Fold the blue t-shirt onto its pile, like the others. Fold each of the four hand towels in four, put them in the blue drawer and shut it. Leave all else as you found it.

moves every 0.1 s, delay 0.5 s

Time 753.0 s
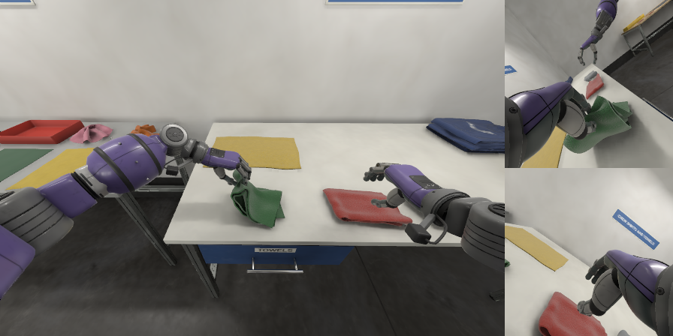C541 R579581324500587550501450587046t515517624i521578625m504577625r487577622e627525227 L487597344536593503407536502011t517461622i521435625m504435625r487439621e410561283 E500540

L479512500500500496500
L479512500500500496500
L479513500500500496500
L480511500500500496500
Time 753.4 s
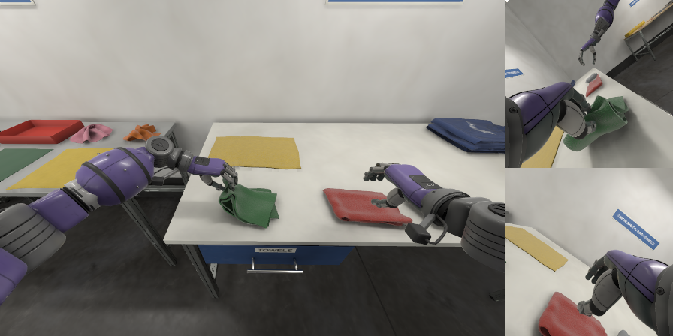C541 R579581324500587550501450587046t515517624i521578625m504577625r487577622e627525227 L479602344542591503409542502011t517461622i521435625m504435625r487439621e408564280 E500540

L482510500
L484508500500501498500
L484507500500501498500
L484507500500500497500
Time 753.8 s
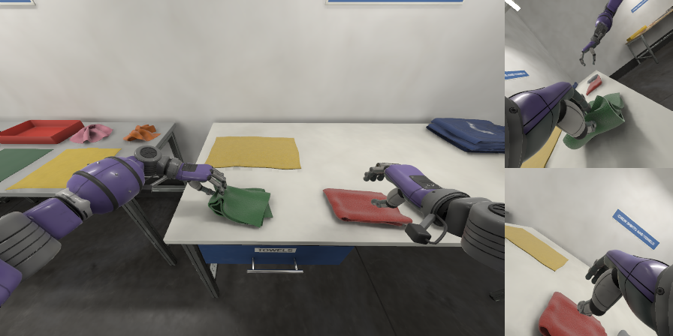C541 R579581324500587550501450587046t515517624i521578625m504577625r487577622e627525227 L469608344548588503412548502011t517460622i521435625m504434625r487439621e407567277 E500540

L484506501
L485506500500500498500
L491504500
hold
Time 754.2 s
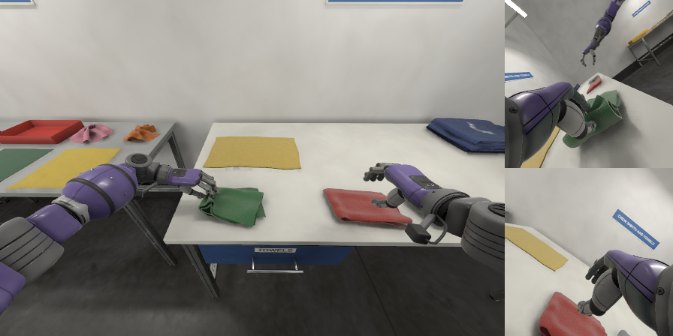C541 R579581324500587550501450587046t515517624i521578625m504577625r487577622e627525227 L461612344552586503414552503010t517460622i521435625m504434625r487439621e408568277 E500540

hold
hold
L499500500
L497499500t500488495i499512496
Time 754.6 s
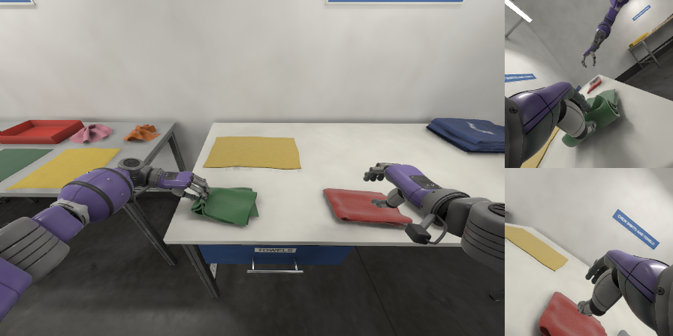C541 R579581324500587550501450587046t515517624i521578625m504577625r487577622e627525227 L455614344555584503416554503010t517460622i521435625m504434625r487439621e409569278 E500540

L496499500t500490497i500511497m500505498
L496499500t499492497i500510497r500501500
L497499500t499496499i500508498m500503499r500499500
L497498500t498505501i500503499m500501500r500496500
L497498500t498515502i500496500m500496500r500491500
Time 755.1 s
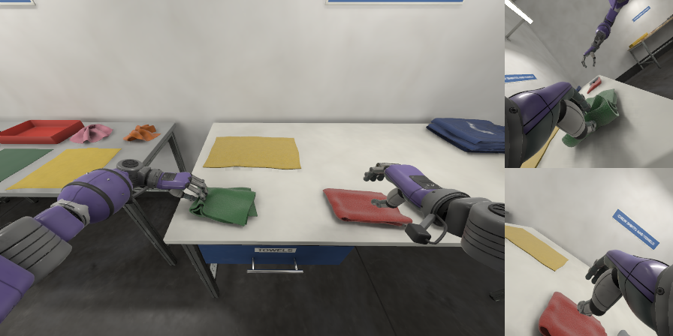C541 R579581324500587550501450587046t515517624i521578625m504577625r487577622e627525227 L454615344554584503416554503010t517460622i521435625m504434625r487439621e409569278 E500540

L496498500t498511502i500499500m500499500r500495500
L497498500t499514501i500493500m500494500r500492500
L497498500t499505500i500498500m500499500r500498500
L495498500t500507500i500494500m500494500r500493500
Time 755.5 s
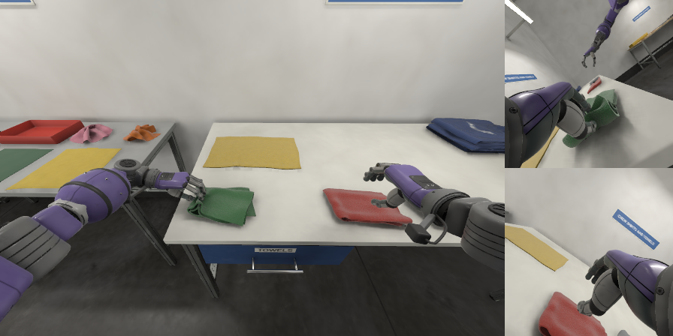C541 R579581324500587550501450587046t515517624i521578625m504577625r487577622e627525227 L453614344554584503416554503012t517461622i521434626m504434625r487439621e409568278 E500540

L493497500t500500499i500499500m500499500r500498500
L492497500t500505500i500494500m500494500r500493500
L492497500t500501500i500498500m500498500r500499500
L492497500t500506500i500494500m500494500r500494500
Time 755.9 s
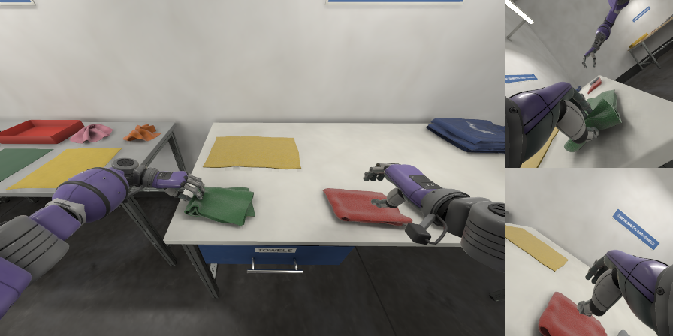C541 R579581324500587550501450587046t515517624i521578625m504577625r487577622e627525227 L452613344555584503416554503032t515477625i521430625m504430626r487430621e409568278 E500540

L492496500t500502500i500498500m500498500r500499500
L493496500t500506500i500494500m500494500r500494500
L493496500i500496500
L495490500499498502500e489493495
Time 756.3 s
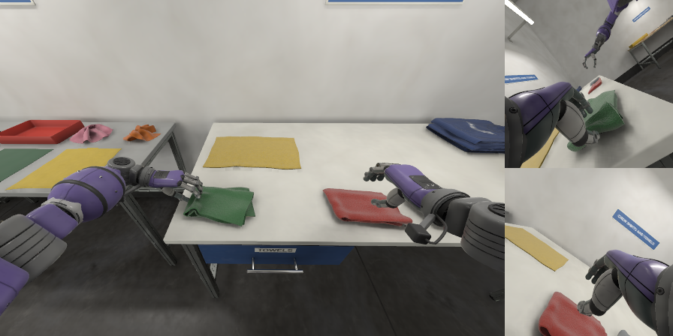C541 R579581324500587550501450587046t515517624i521578625m504577625r487577622e627525227 L449612344555584503416554503040t515481624i521426626m504426626r487425621e408567278 E500540

L497482500499495503500e479490487
L497478499500494504500
L497479499500494504500
L498479499500494504500
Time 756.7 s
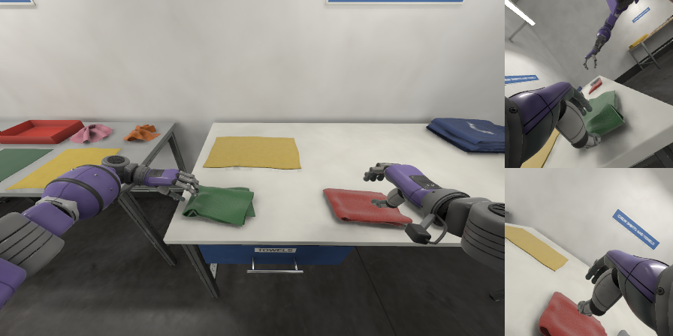C541 R579581324500587550501450587046t515517624i521578625m504577625r487577622e627525227 L445610344555584503416554503050t515486624i521421626m504421626r487420621e407566278 E500540

L498478500499494504500
L498478500499494504500
L498481500500494504500
L499488499
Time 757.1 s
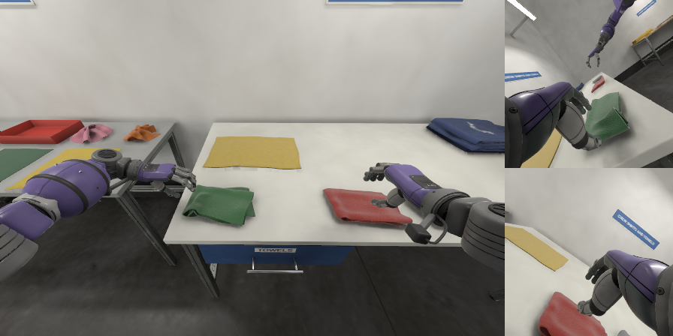C540 R579581324500587550501450587046t515517624i521578625m504577625r487577622e627525227 L444603344550586506414550497054t514488624i521419626m504418626r487418621e399561273 E500540

hold
hold
hold
L511502497501496504500t501499500i500501500m500501500r500501500
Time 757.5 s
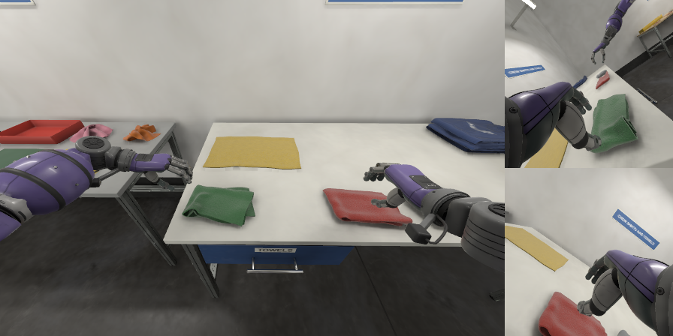C541 R579581324500587550501450587046t515517624i521578625m504577625r487577622e627525227 L443594344543590509411544488054t514488624i521419626m504418626r487418621e393557268 E500540

L522505493502492508500t501498500
L528506490502491509500t500499500
L528506490502491509500t500499500r500501500e491491490
L528506490503491509500i500501500m500501500r500501500e493490494
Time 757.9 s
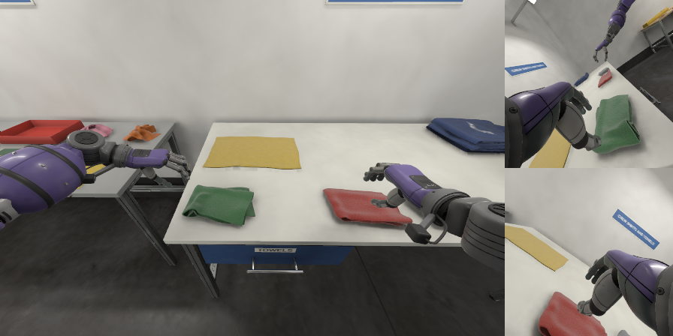C541 R579581324500587550501450587046t515517624i521578625m504577625r487577622e627525227 L442592344542590510411543486054t514488624i521419626m504418626r487418621e392556267 E500540

L528505490503491508500r500502500e495491497
L528506490503491508500t500495500i500503500m500502500
L528506491503491508500t500498500i500502500m500502500
L528506490503491508500t500496500i500502500
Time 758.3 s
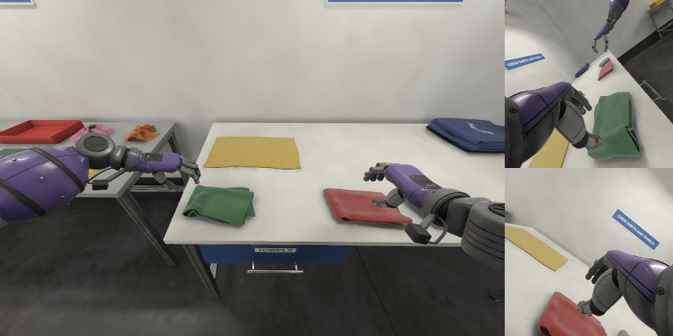C540 R579581324500587550501450587046t515517624i521578625m504577625r487577622e627525227 L452595341528594517408532476052t515487624i521420626m504419626r487419621e388554263 E500540

L529506490503491509500t500501500m500502500r500501500
L529506491503491509500t500501500m500501500
L527506492502491509500t499500500i500501500r500502500
L527506492502490509500t500499500m500501500
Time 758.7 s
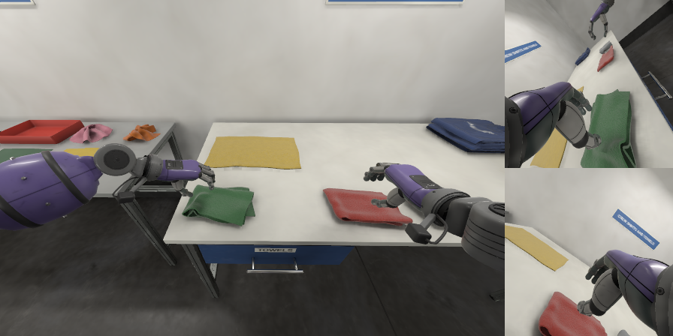C540 R579581324500587550501450587046t515517624i521578625m504577625r487577622e627525227 L464597337514596524409522465047t515484624i521422626m504421626r487421621e387551263 E500540

L527506492503490509500t500499500
L528506492503490509500i500501500
L527507492503491508500e530512522
L521510495502495505500
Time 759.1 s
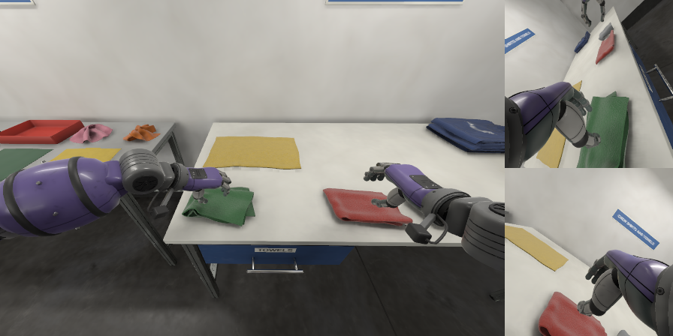C540 R579581324500587550501450587046t515517624i521578625m504577625r487577622e627525227 L474600334500596528411513455047t515484624i521422626m504422626r487421621e390552267 E500540

L515512499
L512515500
L511515500
L511515500
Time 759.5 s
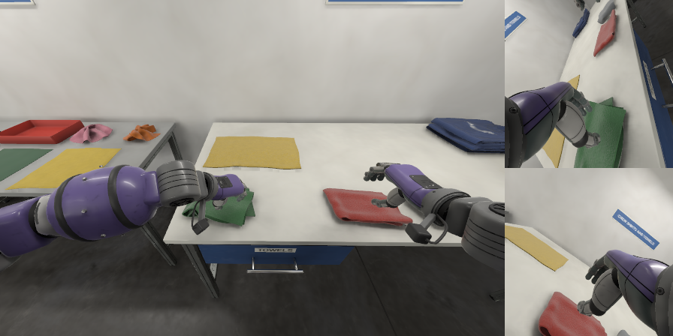C541 R579581324500587550501450587046t515517624i521578625m504577625r487577622e627525227 L486603330481593530419503442045t515483624i521424626m504423626r487423622e404560278 E500540

L511514499
L507512499
L503510500
L500509500
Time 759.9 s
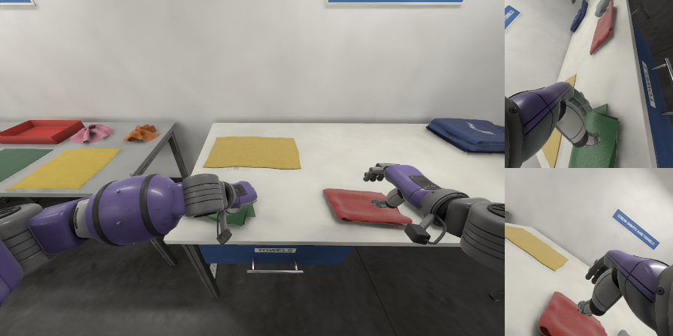C541 R579582324500587550501450587046t515517624i521578625m504577625r487577622e627526227 L492609330479593531419502441045t515483624i521424626m504423626r487423622e410564281 E500540

L500508500
L500508500
L500508500
L500506500
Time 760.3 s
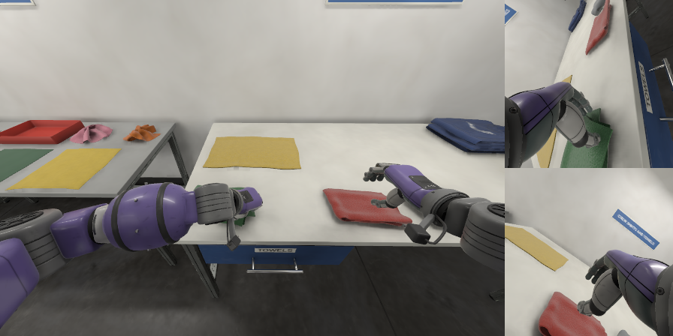C541 R579582324500587550501450587046t515517624i521578625m504577625r487577622e627526227 L495614330479593531419502441045t515483624i521424626m504423626r487423622e412567281 E500540

hold
hold
Lt501499500
L500502500t501498500i500502500m500502500r500502500
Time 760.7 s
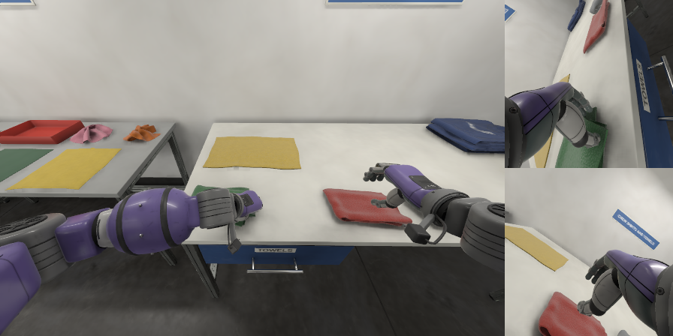C541 R579582324500587550501450587046t515517624i521578625m504577625r487577622e627526227 L495618330479593531419502441045t515483624i521424626m504423626r487423622e413569280 E500540

L500502501t501495500i500503500r500507500
L501502501t502489499i500507499m500504499
L501501502t502481496i500511498m500506498r500506500
L502501502t503478495i499513497m500508498r500504500
Lt502482496i499510498m500507499r500504500
L502501501i500507499m500506500r500504500
L502501501t501496499m500504500r500505500
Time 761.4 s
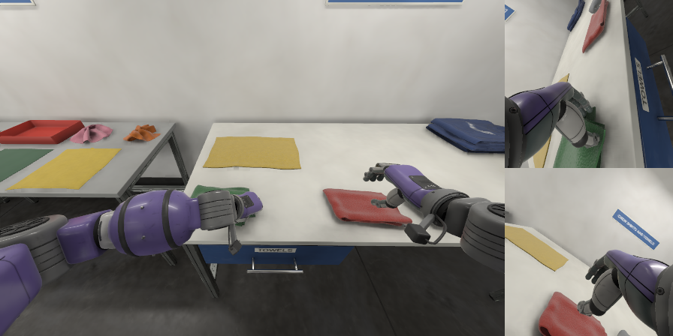C540 R579582324500587550501450587046t515517624i521578625m504577625r487577622e627526227 L495618330479593531419502441041t514481624i521426626m504425626r487427622e413570280 E500540

L502500501t501498500m500504500r500505500
L502500502t500500501i500503500r500505500
L502500502r500504500
L502501502m500502500r500504500
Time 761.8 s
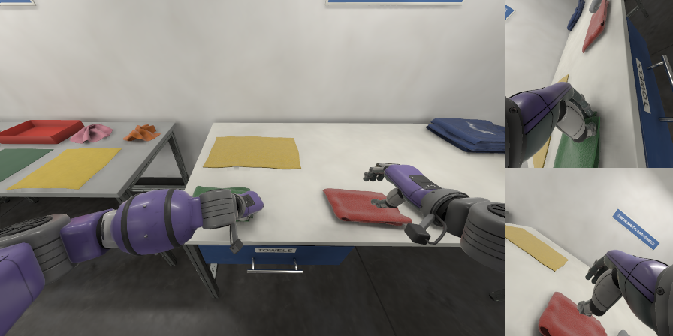C541 R579582324500587550501450587046t515517624i521578625m504577625r487577622e627526227 L496618330479593531419502441010t516461620i520438623m504433624r487433622e414570281 E500540

L502501502t500496499i500503499m500502500
Lt501495498i500504499m500503500r500503500
L501501501t501492498i500505499m500503500
L502501501t501489496i500507498m500503499
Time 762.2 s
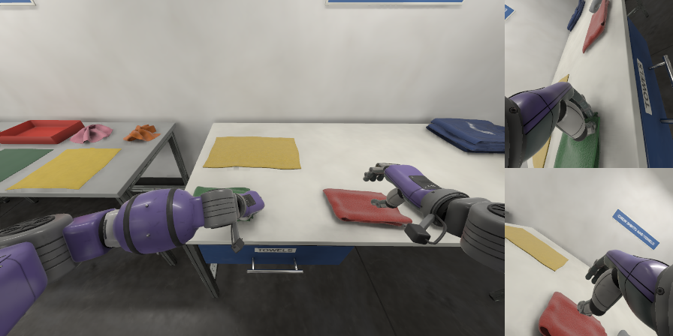C540 R579582324500587550501450587046t515517624i521578625m504577625r487577622e627526227 L497618331479593531419502441009t516462622i521440624m504437624r487438622e415570281 E500540

L502500501m500503499r500502500
L501500501t501491497r500502500
Lt501493498i499505499m500502500
Lt501494499i499504499r501502499
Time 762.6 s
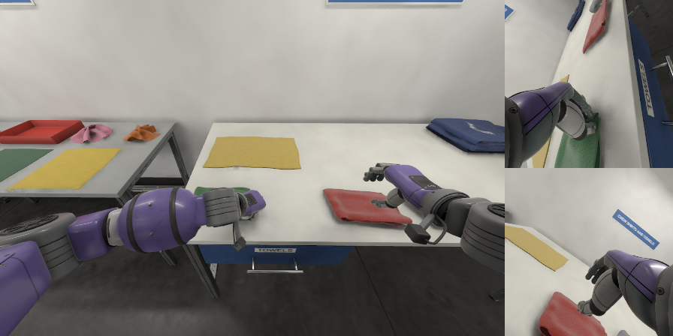C540 R579582324500587550501450587046t515517624i521578625m504577625r487577622e627526227 L497618332479593531419502441007t515462622i521441624m504439624r487441622e416570281 E500540

Lt501496499
Lt501497500i500503500r500503499
Lt500499500i500502500m500501500
R499500501 Lt501500500r500502500
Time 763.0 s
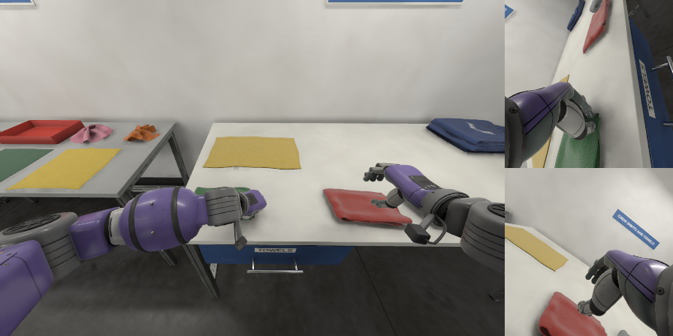C540 R579582324500587550501450587046t515517624i521578625m504577625r487577622e627526227 L498618332479593531419502441005t515461622i521442624m504441624r488443622e416570282 E500540

R495501506498500500500 L500496500t500501500i500500499m500499500r500499500
R491502511496500500500 L500492500t500504501i500498500m500498500r500495500
R490502513495500500500 L501489501t500506502i500496501m500497501r500493500e499493505
R490501514496500500500 L501488501t500507501i500495501m500496501r500493500e499492505
R489501514496500500500 L501487500
R488501513496500500500 L499487501500499499500t500502500
R488501513496500500500 L492489506499495498500t500502500i500498500m500498500r500498500
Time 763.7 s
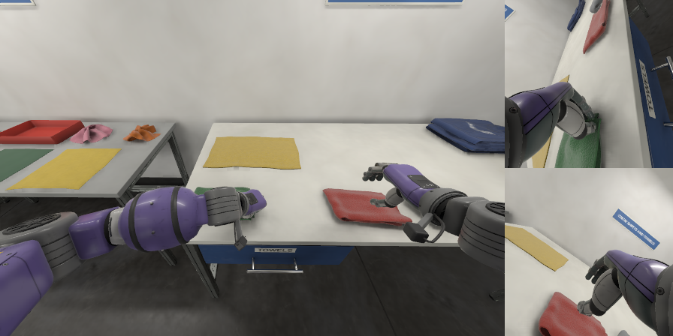C540 R577582326500588548501452588046t515517624i521578625m504577625r487577622e627532229 L498617332479593531419502441007t515463623i521442624m504441625r487444622e416569282 E500540

R489501513496500500500 L485489511499490496500t500502500i500498500m500498500r500498500
R489502513495500500500 L481489514499488495500t500502500i500498500m500498500r500498500
R489502513495500500500 L481489514498488495500t500502500i500498500m500498500r500498500
R488501514496500500500 L480489514498488495500t500502500i500498500m500498500r500498500
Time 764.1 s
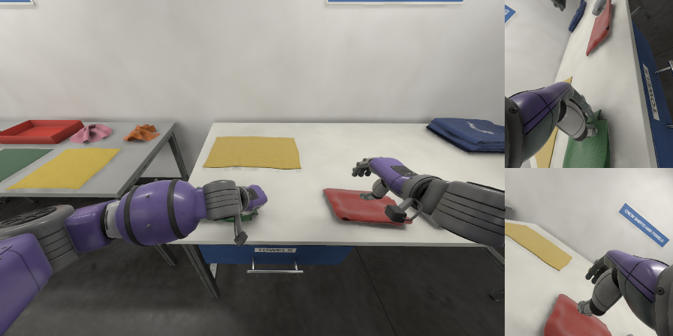C540 R573582331500591542501458591046t515517624i521578625m504577625r487577622e624548235 L498612332479593531419502441018t515470624i521437625m504437626r487436622e416566284 E500540

R488501514496500500500 L481489514499488495500t500502500i500498500m500498500
R488501513496500500500 L480488514499488495500t500503500i500497500m500498500r500498500
R489501513496500500500 L481489513498488495500m500498500
R489502513496500500500 L481488513498487495500t500503500i500497500m500497500r500497500e493492499
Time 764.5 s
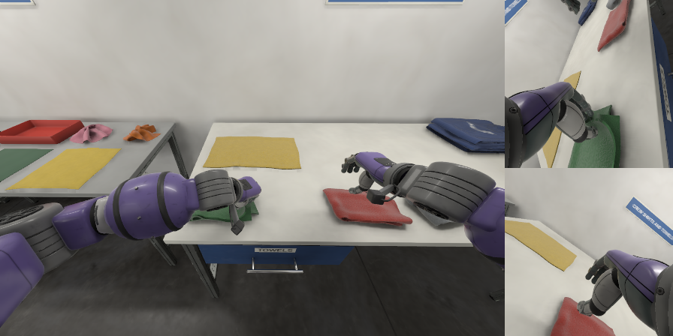C541 R568583336500593536501464593046t515517624i521578625m504577625r487577622e620558243 L492607336481594527428505430022t515472624i521435625m504434626r487434622e412565282 E500540

R489502513496500500500 L481489514499488495500
R489501513495500500500 L481489514499488495500t500503500i500498500m500497500r500497500
R489501513495500500500 L481489513499488495500i500498500
R489501514496500500500 L480488514499488495500t500503500i500497500m500498500r500497500
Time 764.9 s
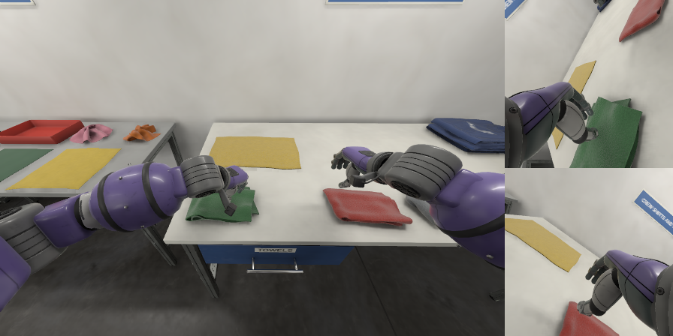C541 R563584342500595530501470595046t515517624i521578625m504577625r487577622e614564253 L484602342484596521443508419027t515474624i521432625m504432626r487432622e409563281 E500540

R489502513496500500500 L481489513498488495500i500498500m500498500
R489502513496500500500e486498518 L480489514498488495500t500503500i500498500m500497500r500497500
R489501514496500500500 L480489514499488495500i500498500
R489501513496500500500 L481489513499488495500t500503500i500497500m500498500r500498500
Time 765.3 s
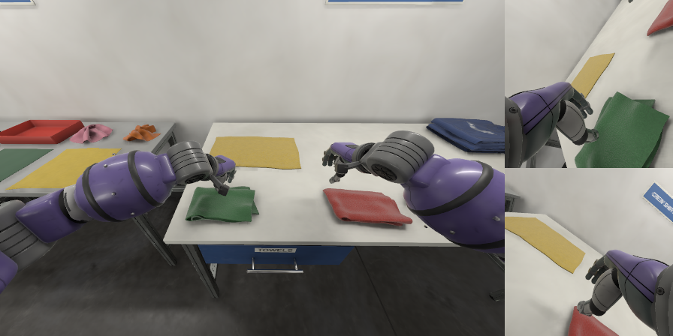C541 R558585347500597523501477597046t515517624i521578625m504577625r487577622e608567262 L476597348488598516459510409033t515477624i521429625m504429626r487429622e406561280 E500540

R488502513496500500500 L481489513498488495500m500498500
R489502513496500500500 L480488514498488495500t500503500i500498500m500498500r501497500
R490501513496500500500 L482489513499488495500
R493501508 L489493507500493497500i500499500
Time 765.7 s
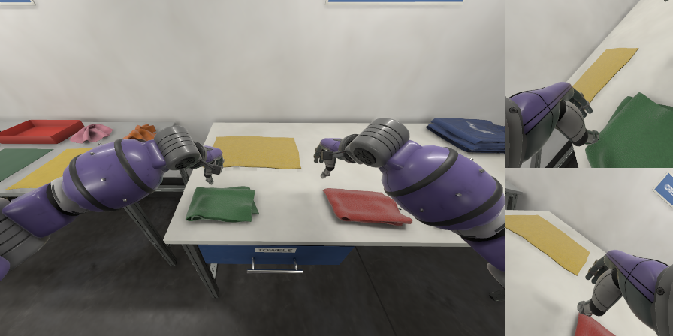C541 R553586353500599517500483599046t515517624i521578625m504577626r487577622e602567269 L468593353493599512477510403039t515480624i521426625m504426626r487426622e405559279 E500540

R498501502499500500500 L496498502
hold
hold
B501500500
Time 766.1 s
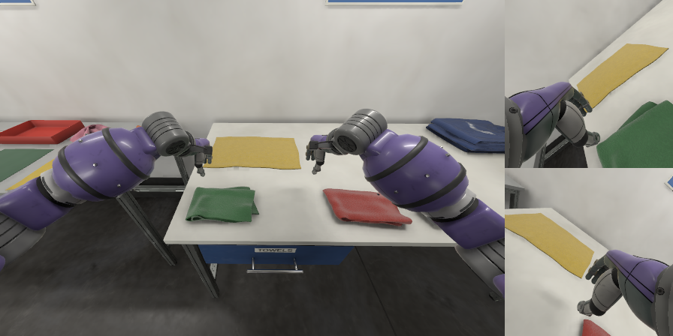C541 R549587358500599510501490599046t515517624i521578625m504577625r487577622e595566276 L460588359499600509495509401044t515483624i521424626m504424626r487423622e404557280 E500540

B509500500
B523500499
R500501503 B538500499
B550500499
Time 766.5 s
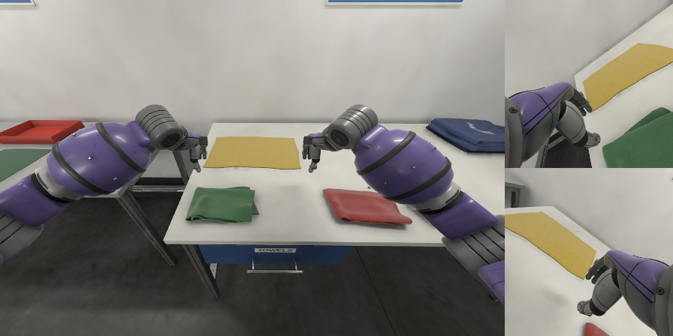C540 R548587360500600509500491600046t515517624i521578625m504577625r487577622e594566277 L458587360500600509499509400045t514483624i521423625m504423626r488422622e404557280 E500540

B556499499
B556499498
B548500499
B538500499
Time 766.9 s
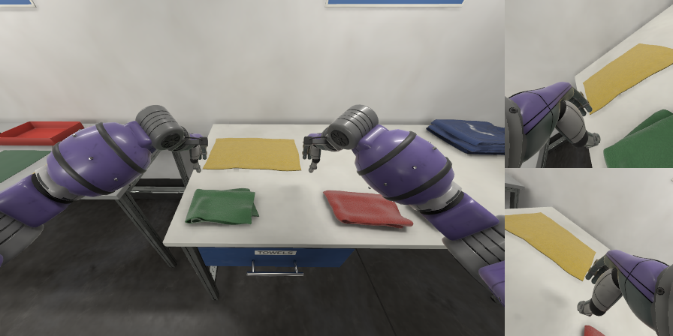C540 R548586360500600509500491600046t515517624i521578625m504577625r487577622e594567278 L458587361500600510499510400045t514484624i521423625m504423626r488422622e404557281 E500540

B523500499
hold
hold
hold
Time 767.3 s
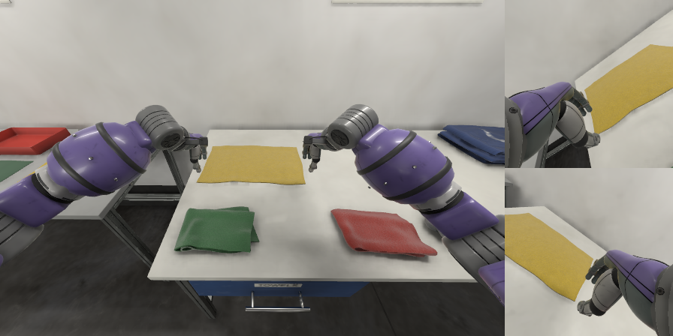C541 R548587360500600508500492600046t515517624i521578625m504577626r487577622e594566279 L458587360500600509499509400045t514484624i521423625m504423626r488422622e404557282 E500540

hold
hold
hold
hold
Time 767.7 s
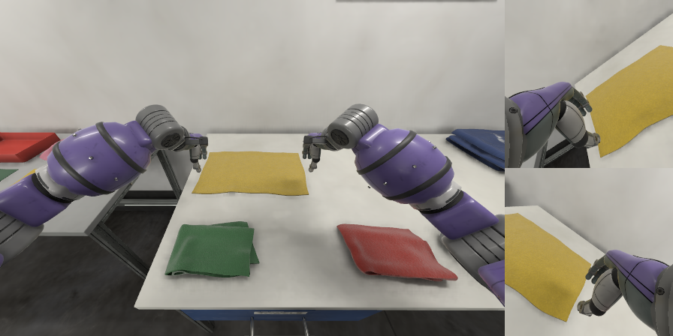C541 R548587359500600508500492600046t515517624i521578625m504577625r487577622e594566276 L458588360500600508499508400045t514484624i521423625m504423626r488422622e404557279 E500540

R500507509 L499507511
R501516520499500500500r500501500 L498515522499500500500m500499500
R501520526498500500500 L498519527498500500500
R500518525 L497518527498500500500
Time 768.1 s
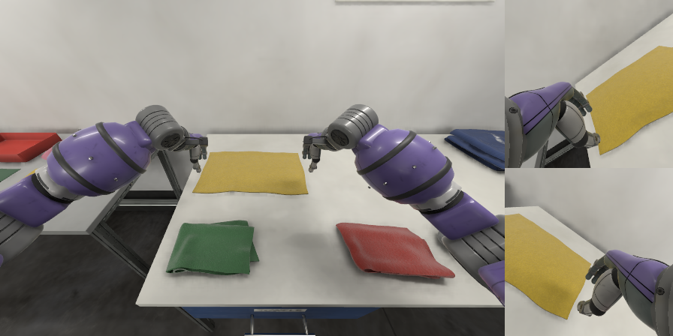C541 R548587360500600509500491600046t515517624i521578625m504577625r487577622e594566277 L458587360500600509499509400045t514484624i521423625m504423626r488422622e404557280 E500540

R500518524499500500500 L497518527
R501519524499501500500t500499500m500501500 L497518527499500500500i500499500
R501518524499501500500 L498517527
R501518524 L498517527499500500500
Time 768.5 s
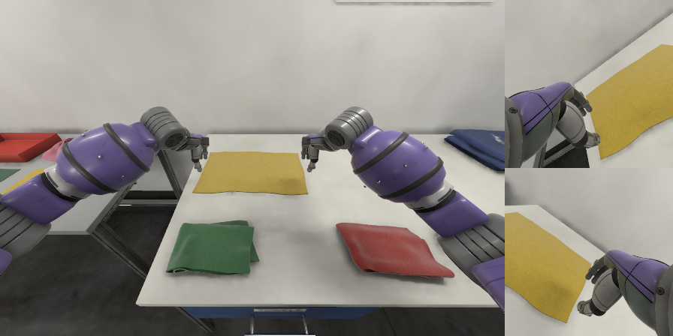C541 R548591365500600507500493600046t515516624i521578625m504577625r487578622e590567280 L457591366500600508499508400046t514484624i521423625m504423626r488422622e408558283 E500540

R500519524499500499500 L498518527
R500519525i500501500r500501500 L498518527499500500500t501501500r500499500
R500519525499500500500 L497518528
R501518523 L498516526499500500500
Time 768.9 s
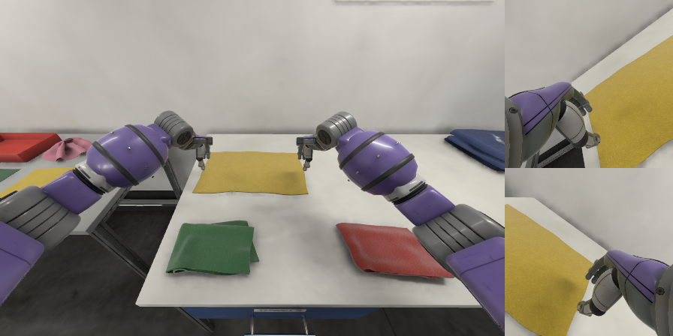C541 R548599375499600505501495600046t515516624i521578625m504578626r487578622e583567284 L456599377500600504499504400046t514484624i521423625m504422626r488422622e417559288 E500540

R501514514 L499514515
R500511505 L500510506
R500510500 L499510501
R500510499 L500510500
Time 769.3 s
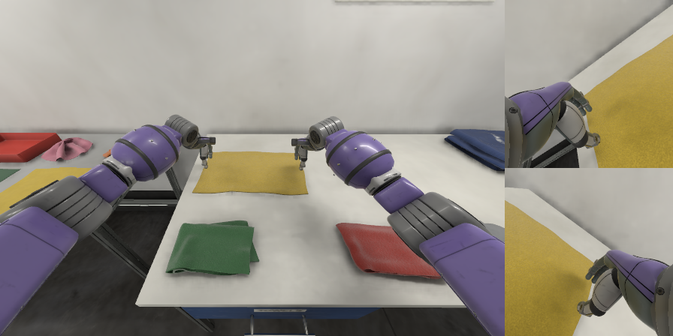C540 R548606384500600503501497600047t515516624i521578625m504578626r487578622e575565289 L455606387500600502499502400047t515484624i521422625m504422626r488422622e426559292 E500540

R500510500 L501510500
R500511500 L501510501
R500511500 L500510500
R500509500 L500509500
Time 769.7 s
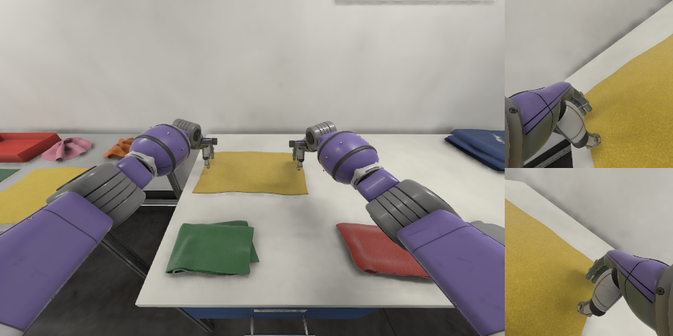C541 R549612391500600502501498600048t515516624i521578625m504578626r487579622e567563293 L455612394501600501499501400047t515484624i521422625m504422626r488421622e438556297 E500540

R500506500 L500506500
hold
Lm501499500
Li500499500
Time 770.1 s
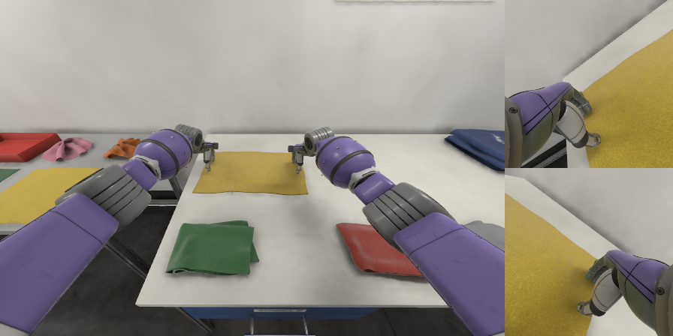C541 R549617390500600502501498600048t515516624i521578625m504578626r487579622e566565292 L455617394500600501499501400047t515484624i521422625m504422626r488421622e441557297 E500540

Rt501502500i500497500m500498500r500497500 Lt500498500i500502500m500501500r500502500
Rt501506500r500494500 Lt500495500i500503500m500502500r500507500
Rt501512499i499494499m500496499r500494500 Lt500489499i500506499m500504499
Rt501517498i499492499m500495499r500495500 Lt501485498i500508499m500505499
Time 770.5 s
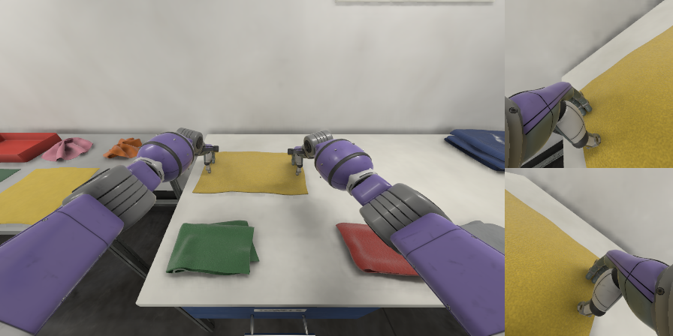C540 R549619391500600502501498600048t515516624i521578625m504578625r487579622e565565292 L455619394500600502499502400047t515485624i521422625m504422625r488421622e442558297 E500540

Rt501516497i499491499m500494499r500496500 Lt501485497i500509498m500506499r500504500
Ri500493499m500494499r500496500 Li500507499m500505500r500504500
Rt500505499i500495499r500495500 Li500505500m500505500r500505500
Rt500499501i500498500m500497500r500495500 Lt500499500r500505500
Rt500499501i500498500m500498500r500496500 Lt500499501i500503500m500503500
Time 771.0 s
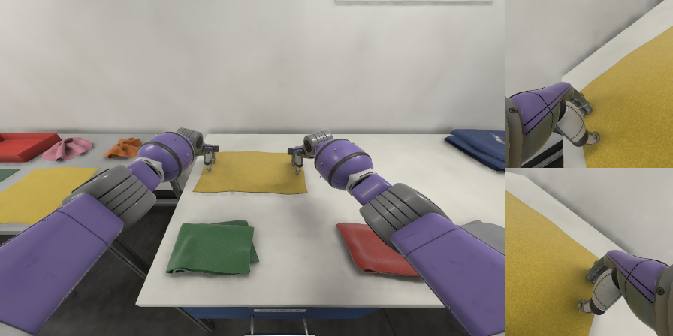C540 R549619391500600502501498600034t515525623i521573625m504575625r487573622e565565292 L455619394500600502499502400034t515476624i521427625m504426625r488428622e442558297 E500540

Rt500500501i500498500m500497500r500497500 Lt500498501i500503500m500503500r500503500
Rt500503500i500497500m500497500r500497500 Lt500495499i500505499m500503499r500503500
Rt500508498i500494499m500496500 Lt500493498i500506499m500504499r500503500
Rt500510497i500493499m500495500r500497500 Lt500492498i500506499m500504500r500503500
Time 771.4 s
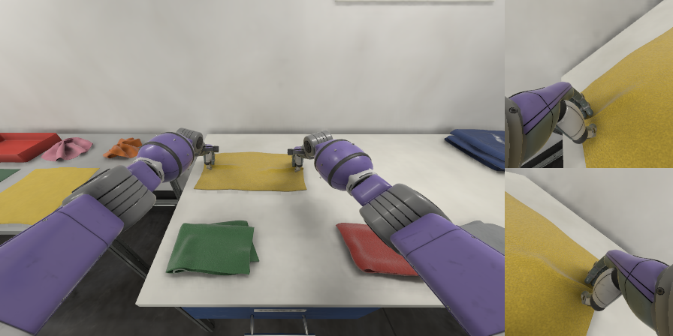C540 R549619391500600503501497600018t516534622i521566624m504569624r487567622e565565292 L455619394500600502499502400019t516467621i521434624m504432624r488433622e442558297 E500540

Rt501510496i500493498m500494499 Lt500492498i500506499m500504500
Rt501508497i500494498m500495499r500497500 Lt500493498i499505499m500504500r500503500
Rt501508498i500494499m500495499 Lt500492497i499506498m500504499r500503500
Rr500498500 Li499506498m500504499r500503500
